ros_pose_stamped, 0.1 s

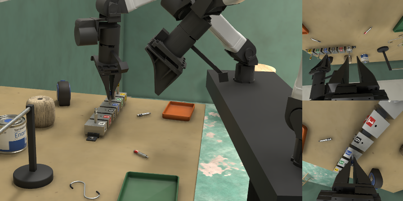R 489 -98 59, 5 -16 -99, 96 28 0, 7. L 359 98 143, 62 -9 -78, 14 99 0, 24. Camera 419 1121 461, -4 -95 -32, -100 2 4
right_pose: {position: {x: 0.4888, y: -0.0985, z: 0.0587}, orientation: {x: 0.598, y: 0.797, z: -0.051, w: 0.068}}
right_gripper: {position: 0.0068}
left_pose: {position: {x: 0.3586, y: 0.0983, z: 0.1434}, orientation: {x: 0.068, y: 0.940, z: -0.025, w: 0.334}}
left_gripper: {position: 0.0237}

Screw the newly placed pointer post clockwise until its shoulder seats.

right_pose: {position: {x: 0.4894, y: -0.0992, z: 0.0586}, orientation: {x: 0.612, y: 0.786, z: -0.053, w: 0.068}}
right_gripper: {position: 0.0178}
left_pose: {position: {x: 0.3586, y: 0.0983, z: 0.1433}, orientation: {x: 0.068, y: 0.940, z: -0.025, w: 0.333}}
